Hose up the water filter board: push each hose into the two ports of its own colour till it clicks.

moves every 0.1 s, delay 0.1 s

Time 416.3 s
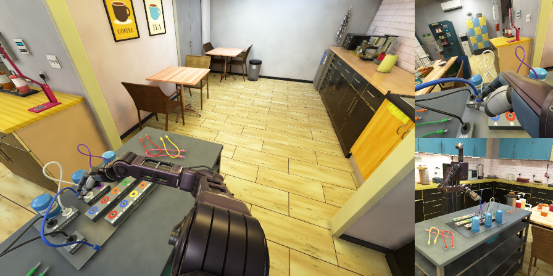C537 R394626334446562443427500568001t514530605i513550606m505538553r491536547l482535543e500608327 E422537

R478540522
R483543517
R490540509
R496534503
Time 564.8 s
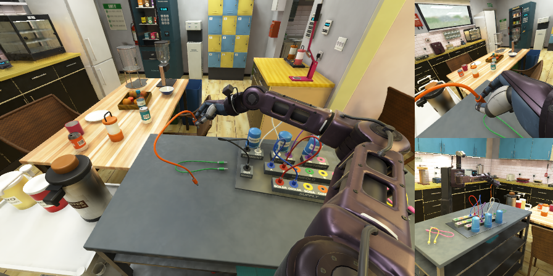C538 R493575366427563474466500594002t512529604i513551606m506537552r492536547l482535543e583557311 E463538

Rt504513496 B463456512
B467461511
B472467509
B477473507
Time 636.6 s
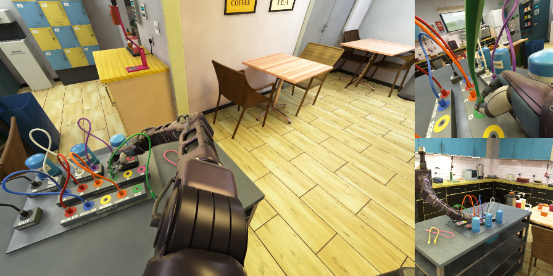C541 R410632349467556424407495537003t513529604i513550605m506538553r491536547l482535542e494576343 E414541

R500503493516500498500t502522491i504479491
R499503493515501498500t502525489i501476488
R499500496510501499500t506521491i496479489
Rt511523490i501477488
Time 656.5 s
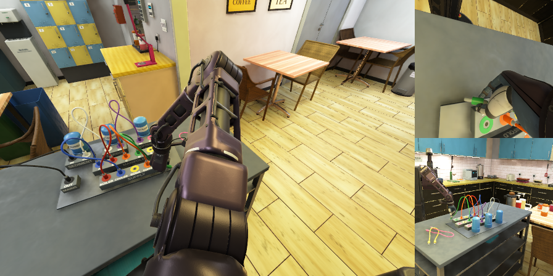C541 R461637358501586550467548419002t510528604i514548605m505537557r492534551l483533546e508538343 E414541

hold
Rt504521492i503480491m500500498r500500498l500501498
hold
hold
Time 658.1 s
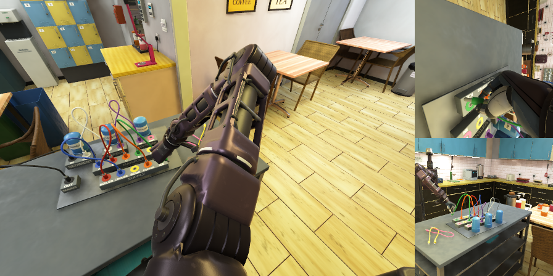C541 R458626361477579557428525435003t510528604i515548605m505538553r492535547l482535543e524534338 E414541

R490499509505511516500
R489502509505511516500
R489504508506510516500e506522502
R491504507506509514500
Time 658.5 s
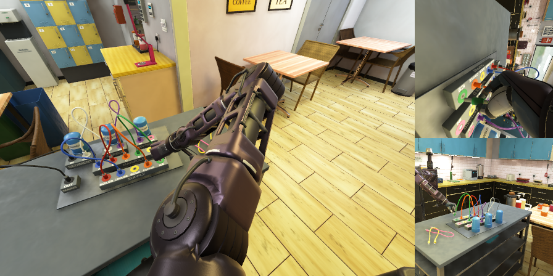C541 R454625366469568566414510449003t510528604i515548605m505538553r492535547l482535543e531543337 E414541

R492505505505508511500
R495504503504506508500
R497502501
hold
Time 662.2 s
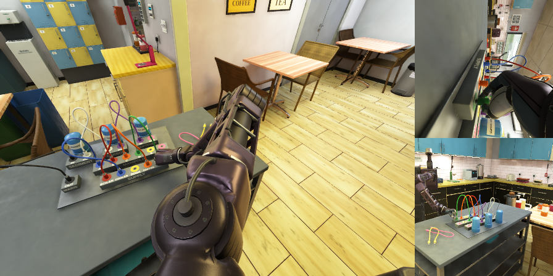C541 R451636369455562564411478459000t501533601i513550605m506538553r491536547l482535543e525557343 E414541

R500504500500500499500t514522491i505472486
R500501500500500500500t511517495i504479491e498497501
R499500500t504506499i501492498
Rt499499500i500501500
Rt499498500i500503500
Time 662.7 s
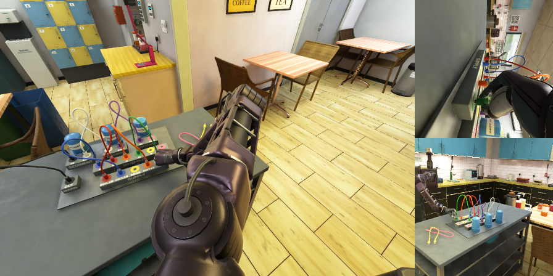C541 R452637368455562564411477459000t501532602i513550606m506538553r491536547l482535543e525556341 E414541

Rt500496499i500505499
Rt506492501i499505499m500498503r500500501l500500502
Rt509493502i499505499m500498504r500498505l500499503
Rt509495503i499502500m500499507r500499504l500498505
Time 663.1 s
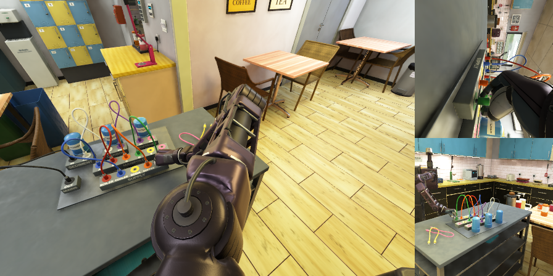C541 R452637368455562564411478459006t501528602i513555605m506537553r491536547l482535543e525556341 E414541

R500499498500500499500t507498502m500500506
R499496499500500495500r500498503l500500502
R499492500500500491500i500499500m500501503r500499503l501500501
R499490500500499489500t501500500l501500501
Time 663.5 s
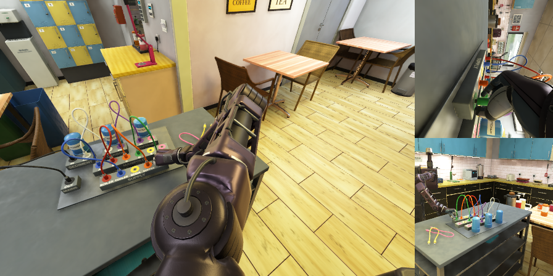C541 R452636367457563564411481459011t511523604i512557605m506536560r491534552l481533548e526556341 E414541

R499490500500499489500l501500502
R498489500500500489500r500500501
R498490500499500490500r500500501l500500502
R498494499499499493500
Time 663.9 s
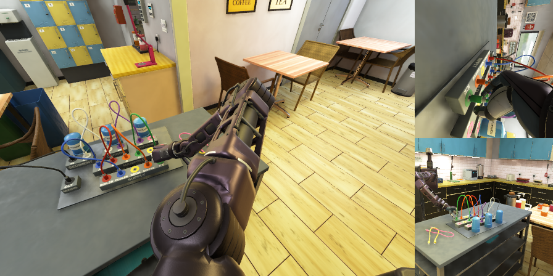C541 R452632368467570564409495459011t512523604i512557605m506537562r491534554l482533549e528551340 E414541

hold
hold
Rt501505500i501496500
hold
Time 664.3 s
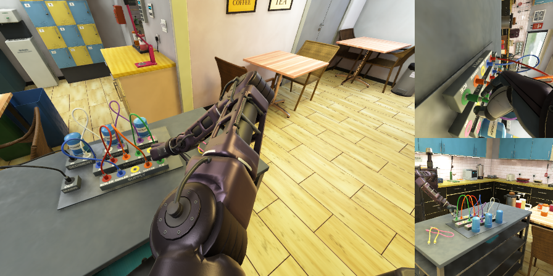C541 R452631368471572563409500458011t512523604i512557605m506537562r491533555l482533551e528548340 E414541

Ri500496500
Rt500504500i500496500l500500499
Rt500504500i500496500
Rt500504500i500499500
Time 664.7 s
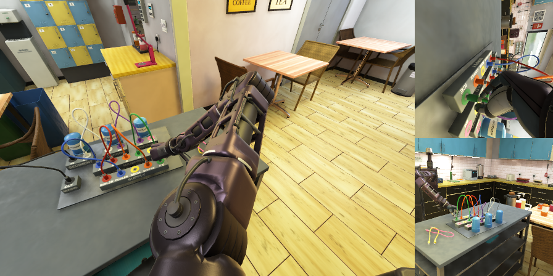C541 R452631368471572563409500458004t513528604i513553605m506537562r491533555l482533550e528548340 E414541

Rt500504500i500501500
Rt500504500
Rt500504500
hold
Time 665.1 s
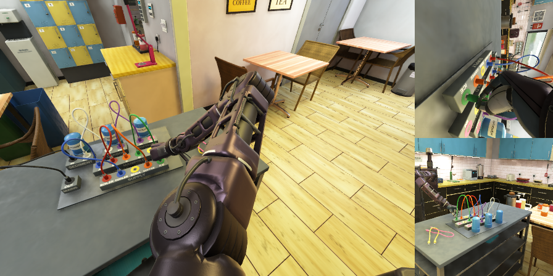C541 R452631368471572563409500458000t513532605i513553606m506537562r491533555l482533550e528548340 E414541

Rt500507497i501491497
Rt501513495i502485496m500500497r500500497l501500498
Rt501510496i502488497
R499502498i502489497
R500505498t501511496i502489496m500500497r500500498l501500498
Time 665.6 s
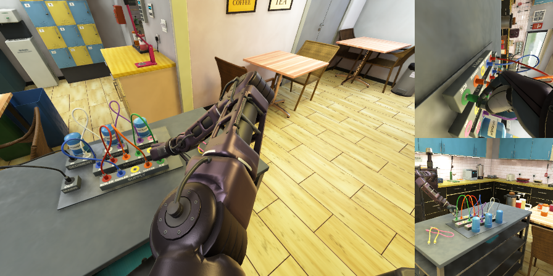C541 R452631368471572563409500458000t512534604i513551605m506537559r491533553l482533548e528548340 E414541

R501507499t501512495i502487495r500500498
R501509499t503514494i503485494m500500497r500500498l500500498
R501511500t504516493i503483493m500500497r500500498l500500498
R502513500t504513495i503485495r500500498
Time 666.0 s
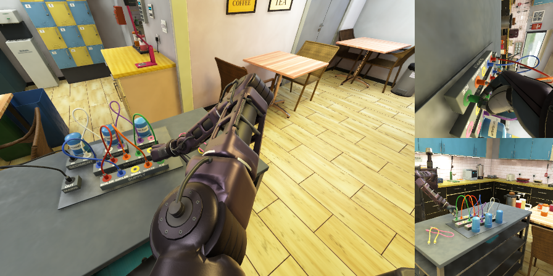C541 R452632369470571563409499458000t510535604i513551605m506537557r492533551l482533546e527549341 E414541

R503512500t503507498i501491498r500501499l500501499
R503511500t504506499m500500501
R500508499r500502501l500501501
R499508499m500500502
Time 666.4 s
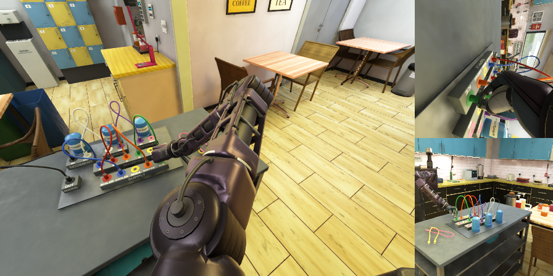C541 R452633368470571563409499458000t510535604i513552606m506537555r492534549l482534545e527551341 E414541

R498508500
R498508502
R499507504t505509497m499500502r500500501l501499501
R500505504t506510497i502488497m500500501
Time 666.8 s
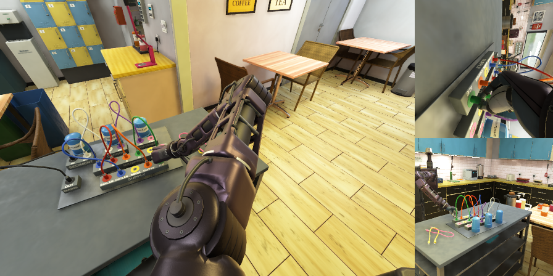C541 R452634368470572563409499458000t507534604i513553606m506537557r492535551l482534546e526551341 E414541

R500505503t506511497i502487496
R499505501t506512496i502485495m500500499r500500499l500500499
Ri503484495l500501499
Rt507514495i503483494
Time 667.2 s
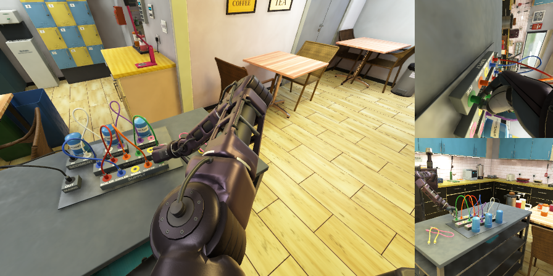C541 R452634368470572563409499458000t507534604i513553606m506537557r492535551l482533546e527551341 E414541

Rt507515494i503482493m500500499r500500499l500501499
Rt507516494i503481493m500500498
Rt507517493i503480492r500501499l500500499
R500503500t507519493i504479492m500500498r500501499l500500499
R500500499500500500500t507519492
Rt507512495i503485494m500500501r500499501l500500501
Rt505498499i499495498m500500505r499500502l500499503
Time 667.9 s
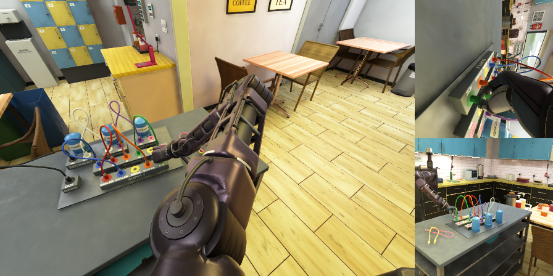C541 R453634368470572563409499458000t509535604i516552606m506537555r492536549l482534544e528550340 E414541

Rt504489500i497503499r500499505
Rt504488501i498504500m500500505r500500503
Rt504488501i499504500m500500502r500500503l500500501
Rt501495501m500500502r500500502l500500501
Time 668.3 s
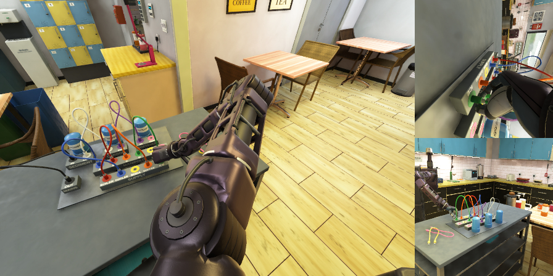C541 R453634367470572563409499458009t512525604i513556605m506537560r492535553l482533547e528550340 E414541

R499499499t500499500l500500501
R498498499i500499500m500500502l500500501
R497493500i500499500r500499501l501499502
R496489501500500499500
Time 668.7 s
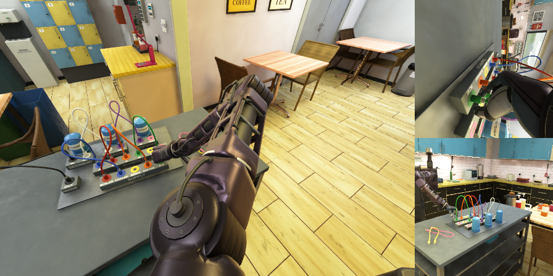C541 R453634368470572563409499458012t513522604i513557605m506537562r492535555l482533548e528550340 E414541

R497492500
hold
hold
hold
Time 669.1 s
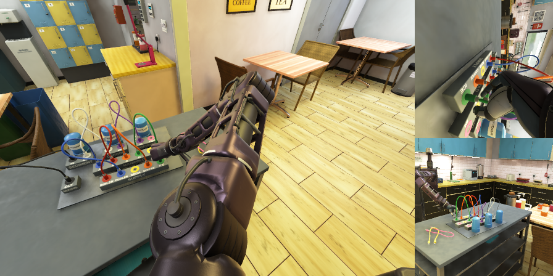C541 R452631368471572563409500458012t513522604i513556605m506537562r492534556l482532550e528548340 E414541

hold
R499502499
R499504499t500505500i501495500
hold
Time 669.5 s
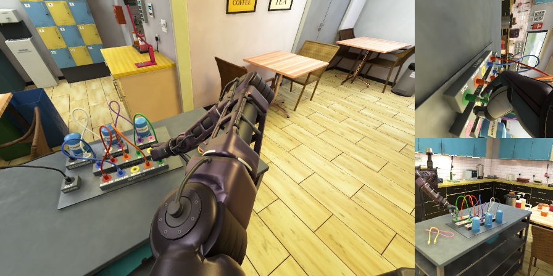C541 R452632368471572563409500458012t513522604i513556605m506537562r492534556l482532550e528548340 E414541

Ri501495500
Rt500504500i500495500
Rt500504500i500495500
Rt500504500i500499500
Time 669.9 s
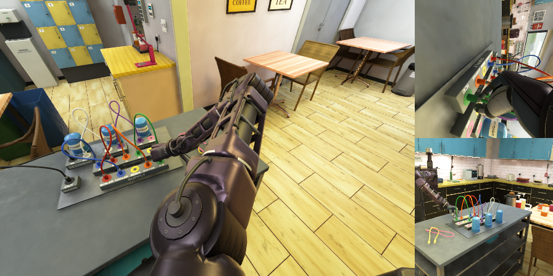C541 R452632368471572563409500458003t513528604i513550606m506537563r492534556l482532550e527549340 E414541

Rt500504500
Rt500504500
Rt500504500
Rt500501499i500497499
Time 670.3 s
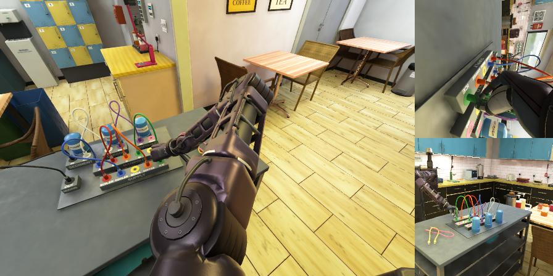C541 R452632368471572563409500458000t513532605i513551606m506537563r492534556l482532550e527549340 E414541

Rt500508497i501489497m500500499r500500499l500501499
Rt501514494i502483494m500500497r500500497l500500498
Rt501516494i503482493
R500502498i503482493m500500497l501500498
R501505498t501516494m500500497r500500498l501501498
R501507498t502518493i504481492r500500498
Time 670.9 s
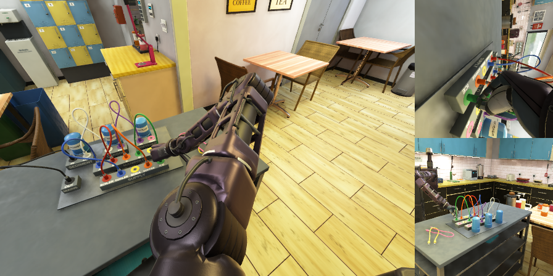C541 R452632368471572563409500458000t513533604i513549605m506537560r492534553l482533548e527549340 E414541

R501509499t503519491i504479490m500500497r500500498l500500498
R502511499t504521490i505477489r500500498l500500498
R502512499m500500497r500500498
R502512499499500498500t505520491r500500498l500500498
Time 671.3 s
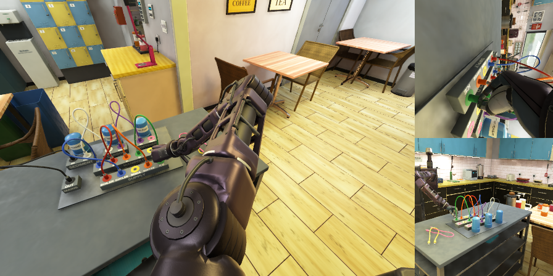C541 R452633369470571564409499458000t510535603i513550606m506537556r492534550l482533545e527551341 E414541

hold
R501512499m500500498r500501498l500501499
hold
R501511499
R501508499
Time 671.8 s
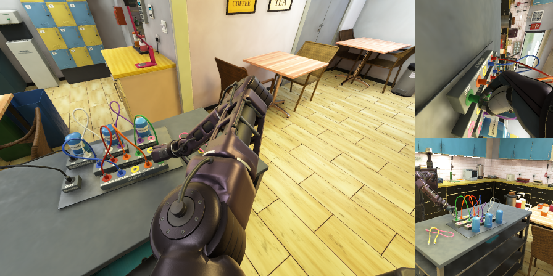C541 R452633369469570564409498459000t510535603i513550606m506537553r492535548l482534543e527551342 E414541

R500504499
R500500499r499501499l500501499
R500497499
R500497498
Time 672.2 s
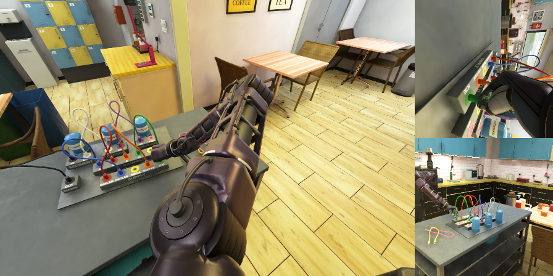C541 R452633368471572563409499458000t511535603i513550606m506537553r492535547l482535543e528550340 E414541

hold
R500498498
hold
Rm500501500r500501500
Rt503512494i503484493m500500502r500500501l500500501
Rt502498499i501497498m500499503r500499505l501498504
Rt501489501i500506500m499499507l500499505
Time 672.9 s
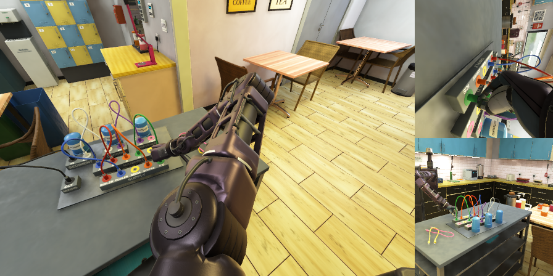C541 R452632368471572563409500458000t512534604i513550606m506538553r491536547l482535543e528549340 E414541

Rt500487501i499508500m499499505r500499507l501498506
Rt500488501i499508500r500499504l500499504
Rt500495500i500504500m500500502
Rt500499500i500501500m500500502r500500501l500500501
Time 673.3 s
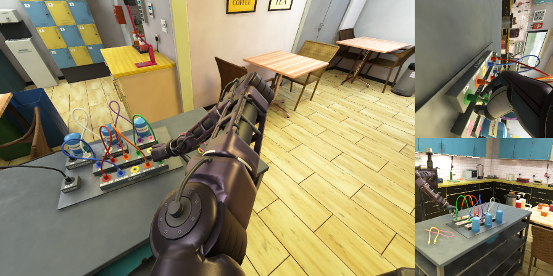C541 R452632368471572563409500458013t513521604i513557605m505536559r491534555l482533549e528549340 E414541

R499499498t500499500i500501500
R501495495m500500502
R504490491
R511482485
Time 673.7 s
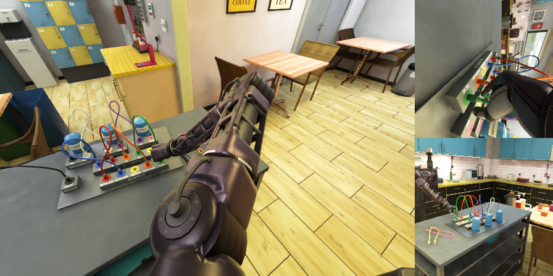C541 R453631367471572563409500458015t513520604i513559605m505536561r491534555l482533550e528548339 E414541

R518474480
R523465482
R525461487
R522464493
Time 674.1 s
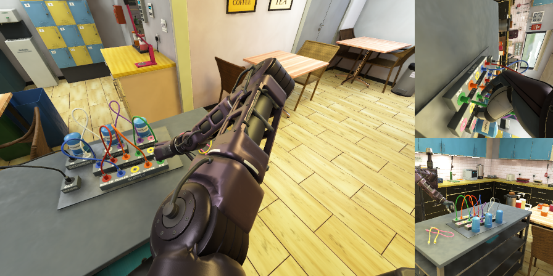C541 R460621361471572563409500459015t513520604i513559605m505536562r491534555l482533550e536538334 E414541

R516471497
R508484499
hold
hold
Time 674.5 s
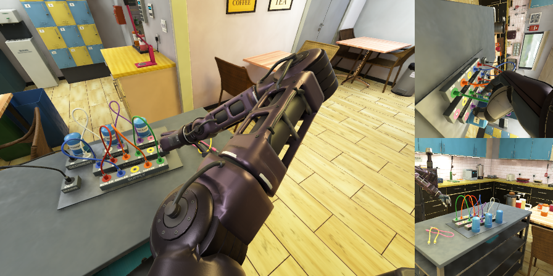C541 R467609359471572563409500458015t513520604i513559605m505536562r491534555l482533550e547533324 E414541

R498500499
R499498499
R499492499
R499487499
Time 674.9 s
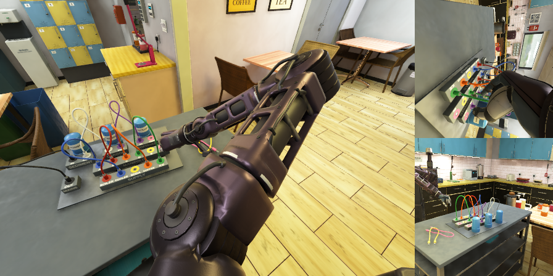C541 R467608359471572563409500458015t513520604i513559605m505536562r491534555l482533550e548532323 E414541

R499490499
hold
hold
hold
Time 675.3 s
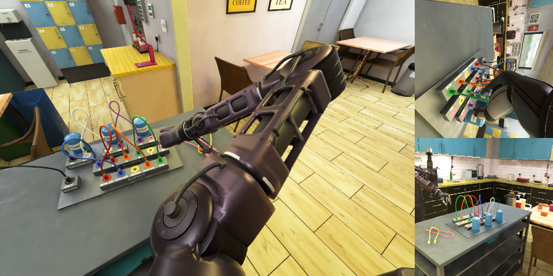C541 R467605359471572563409500458015t513520604i513559605m505536562r491534555l482533550e549531322 E414541

B499497497
B496490488
B492480475
B488469461
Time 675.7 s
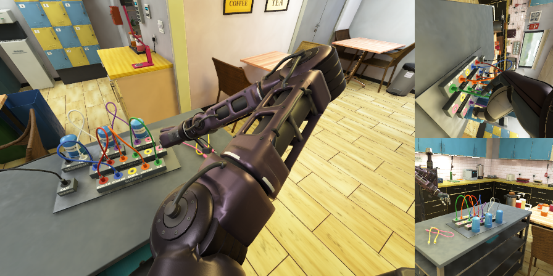C541 R468605360471572563409500458015t513520604i513559605m505536562r491534555l482533550e550531324 E414541

B484460451
B481454443
B479451438
B478449436
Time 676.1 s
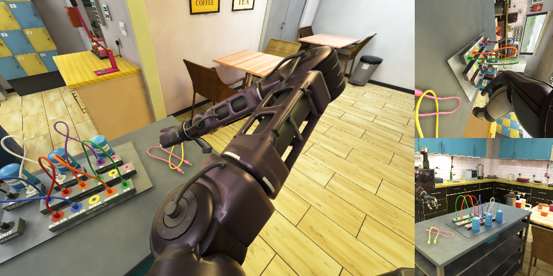C541 R468606360471572563409500458015t513520604i513559605m505536562r491534555l482533550e546532320 E414541

B478449435
B479451438
B481456445
B485464455
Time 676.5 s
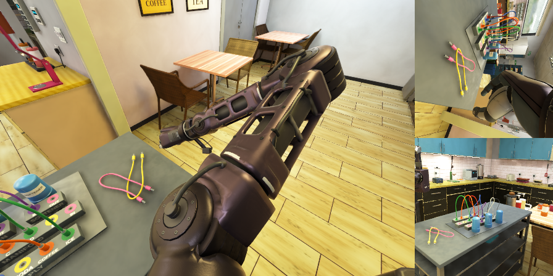C541 R467605359471572563409500458015t513520604i513559605m505536562r491534555l482533550e545531320 E414541

B489473466
B493483478
B497493491
hold
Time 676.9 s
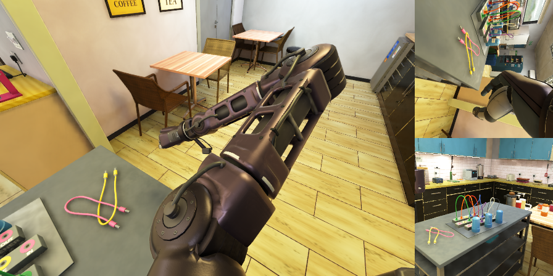C542 R467605359471572563409500458015t513520604i513559605m505536562r491534555l482533550e547530321 E414541

hold
hold
hold
hold
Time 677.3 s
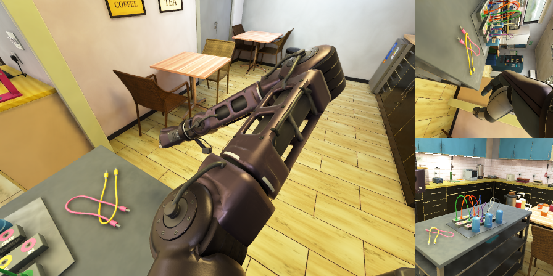C541 R467605359471572563409500458015t513520604i513559605m505536562r491534555l482533550e549531323 E414541

hold
hold
R485505498
R471510498501501500500
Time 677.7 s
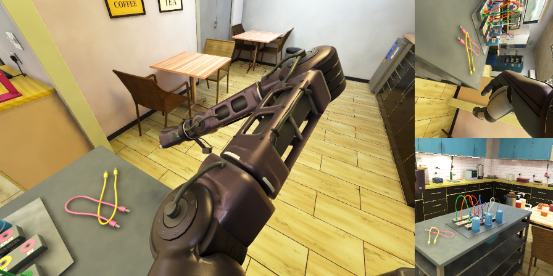C541 R467605360471572563409500459015t513520604i513559605m505536562r491534555l482533550e548531322 E414541

R458516499501502500500
R450519498502502501500
R447520497
R448519496501501500500
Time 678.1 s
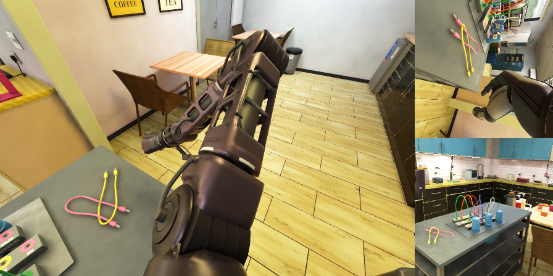C541 R449613359472571565408500460015t513520604i513559605m505536562r491534555l482533550e527528334 E414541

R448518496501501500500
R446519496502501501500
R446519497502502501500
R447519497502502501500
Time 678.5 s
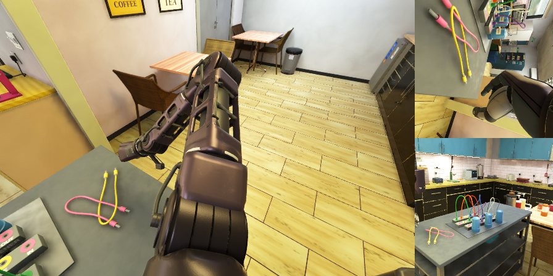C541 R427621359473570566407501462015t513520604i513559605m505536562r491534555l482533550e508539343 E414541

R449521497502502502500
R454524498502502502500
R467527498502502501500
R479527498502502501500
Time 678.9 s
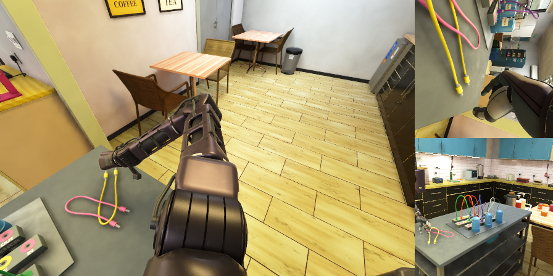C541 R408632358475569568406500466015t513520604i513559605m505536562r491534555l482533550e499564345 E414541

R489522498
R496515498
R500507499
R500501500501500501500
